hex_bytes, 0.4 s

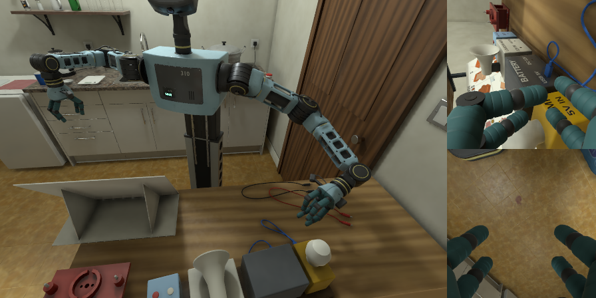R -685 436 810, -1 100 0, -49 0 -87, 64, tips 19 -40 131, 19 40 131, -19 40 131, -19 -39 131. L 266 546 378, -83 36 -43, 33 93 16, 11, tips 19 40 131, 19 13 111, -19 0 126, -19 34 131. Base. Camera 697, 1 61 79, 100 -2 0

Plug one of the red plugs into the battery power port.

8008008008008008006DC80080080080080080080080080080080080086FA9D73A38687462AE88800800800800800800800800800800800800800800800
